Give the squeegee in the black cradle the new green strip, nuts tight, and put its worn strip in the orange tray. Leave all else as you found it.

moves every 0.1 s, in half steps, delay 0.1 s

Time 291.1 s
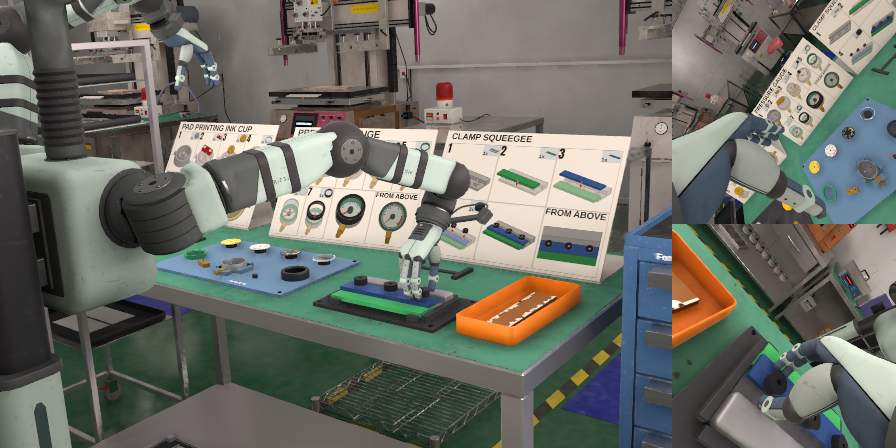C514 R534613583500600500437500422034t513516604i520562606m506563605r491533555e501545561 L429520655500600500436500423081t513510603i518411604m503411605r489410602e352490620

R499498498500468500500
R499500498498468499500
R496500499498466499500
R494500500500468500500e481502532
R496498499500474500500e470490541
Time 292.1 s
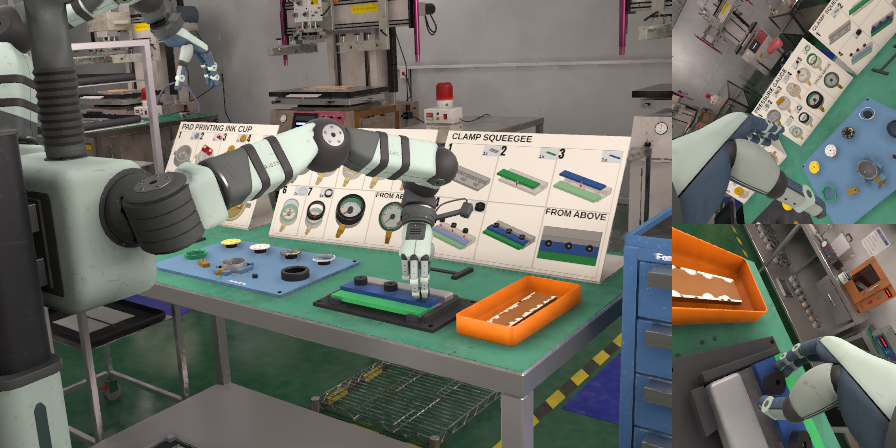C514 R534613583500600500474500404034t513516604i520562606m506563605r491533555e493545573 L429520654500600500436500423081t513510603i518411604m503411605r489410602e352490620

hold
Rt500502500i500496500m500497500
R497498497t500505500i500494500m500495500e494498507
Ri500494500m500495500
R497498497500502500500t500504501i500495500m500495500
Rt500503501m500496500
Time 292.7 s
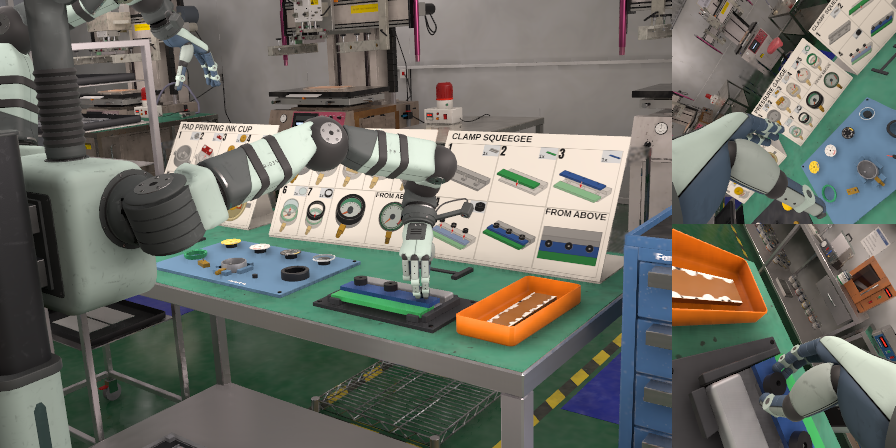C514 R534613583500600500473500404025t513519604i520557606m506559605r491533555e493544573 L429520654500600500436500423081t513510603i518411604m503411605r489410602e352490620

R497500497501504498500t500502500m500499500
R496500499501514498500t500504499i500496499m500498499
R496500499500532500500t501509497i499494498m499495498r500501498
R497500497500564500500t501511497i499493498m499493498r500500497
R497500497500590500500t501512497m499493498
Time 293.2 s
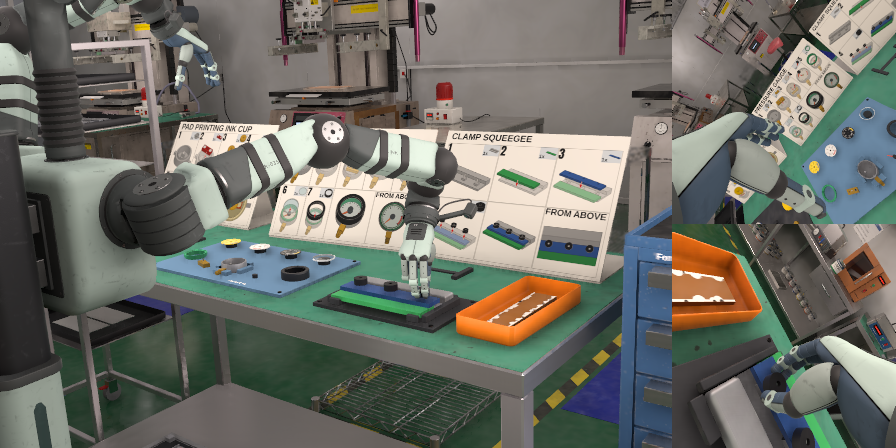C514 R534613583500600500462500408020t512522604i520554605m506556605r491534554e494542571 L429520654500600500436500423081t513510603i518411604m503411605r489410602e352490620

R495498496502606499500t502513496i499493498m500493497r500500498
R495498496501614498500r500500498
R494498498500618500500t502514496i499492498m500493497r500500498
R494498498500616500500t502512497i499493498m500493498r500500498
R494498498501616498500t502515496i499493498r500501498
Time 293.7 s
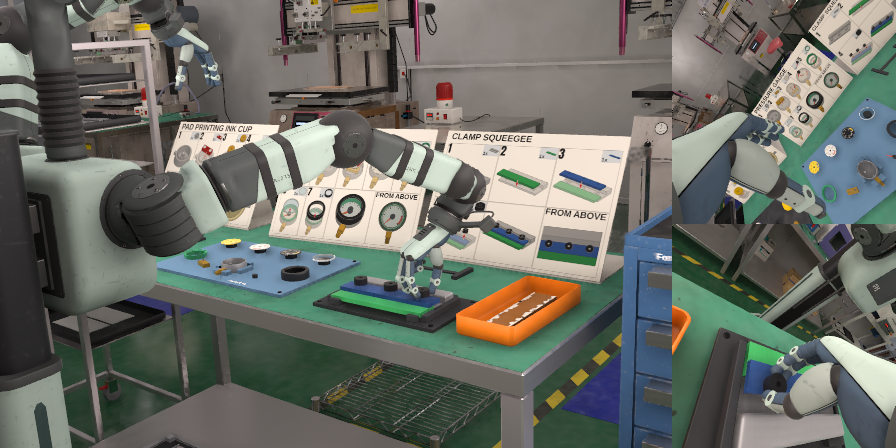C514 R533613583500600500402500480018t512523604i520553605m505555605r491534551e503540552 L430520654500600500436500423081t513510603i518411604m503411605r489410602e352490620

R496498499501616498500t502514497r500501498
R496498499501614498500t502512497i499494498m500494498
R496498501501616498500t502510498i499495499r500501498
R496500501501618498500t502508498i499496499m500495499
R496500501502616501500t502507498m500496499r500501499
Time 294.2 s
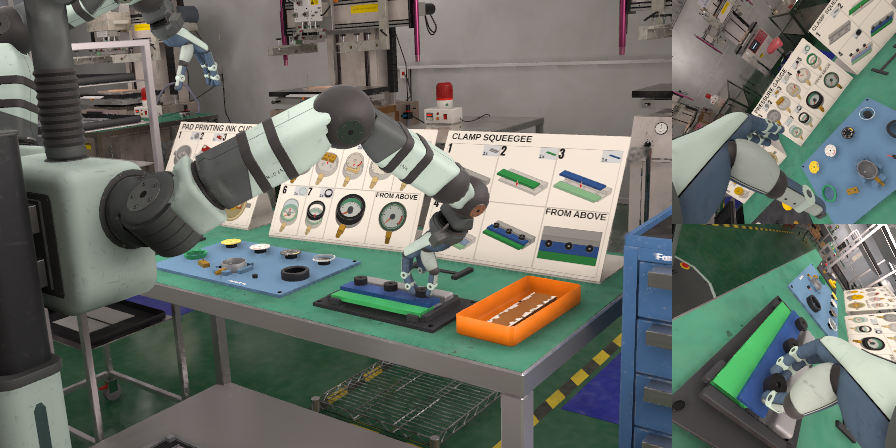C514 R533613583500600499437501577019t512522604i520552605m506555605r491535548e502528528 L430520654500600500436500423081t513510603i518411604m503411605r489410602e352490620

R496500501500616500500t503506499i499497499m500497499r500501500e476474431
R496500499500616500500t503505499i500498499r500500502
R496500499499616498500t503506499
R496500499498616499500t503508499m499496499
R498498499498608499500t503510498i499496499m499493498
